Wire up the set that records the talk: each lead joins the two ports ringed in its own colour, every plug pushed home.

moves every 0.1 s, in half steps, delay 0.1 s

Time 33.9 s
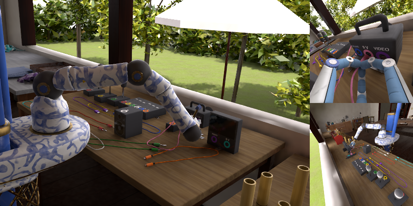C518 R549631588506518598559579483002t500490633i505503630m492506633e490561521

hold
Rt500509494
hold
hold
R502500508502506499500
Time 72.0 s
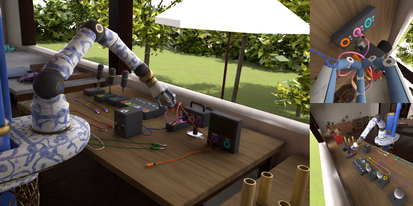C518 R532628614568570479567429479002t500492629i509503632m491503632e437535591

R500524500
hold
hold
hold
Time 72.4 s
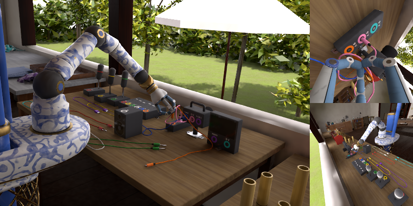C518 R532633615568570479567429480002t500492629i509503632m491503632e437537592

hold
R498486501
R496472505e501480488
R494464506e499476485
R494462506e495478487
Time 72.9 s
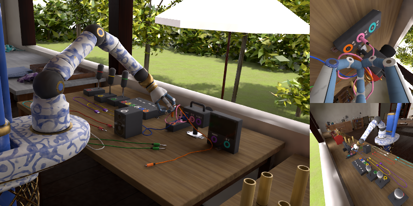C518 R532629615568570479567429480002t500492629i509503632m491503632e437534590

R493460508e493478488
R493462508
R494466506
R496474505
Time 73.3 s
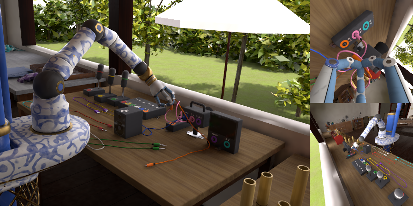C518 R530620617568570479567429480002t500492629i509503632m491503632e436529587

R498486501
R500496500
hold
hold
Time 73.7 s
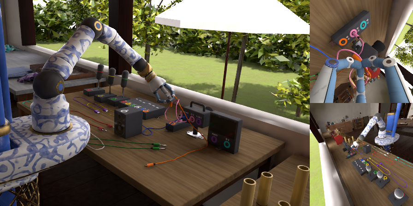C518 R530618617568570479567429480002t500492629i509503632m491503632e435528587

hold
hold
hold
hold
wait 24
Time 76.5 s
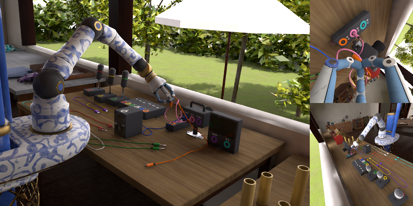C518 R530618617568570479567429480002t500492629i509503632m491503632e435528587

hold
hold
hold
hold
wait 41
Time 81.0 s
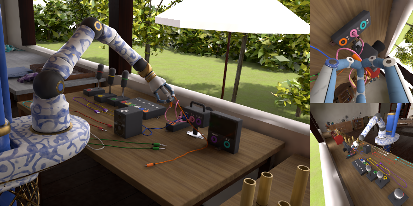C518 R530618617568570479567429480002t500492629i509503632m491503632e435528587

hold
hold
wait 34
R487484500
R469470501
